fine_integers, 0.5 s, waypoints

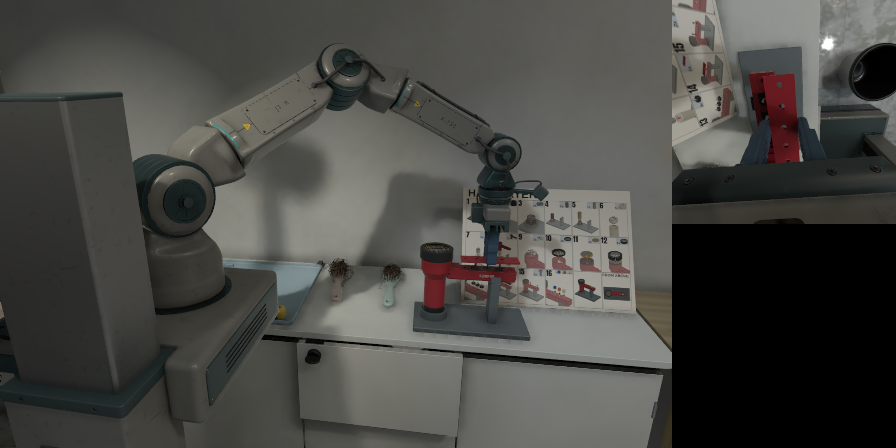R 422 -522 177, 1 0 -100, -100 -4 -1, 31. Base. Camera -568 -400 557, 93 20 -31, 21 -98 -2
42216,-52153,17748,-22587,21783,-105,3142,0,0,0

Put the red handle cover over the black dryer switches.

43378,-52134,16884,-22540,21900,13,2634,-3,-4,1
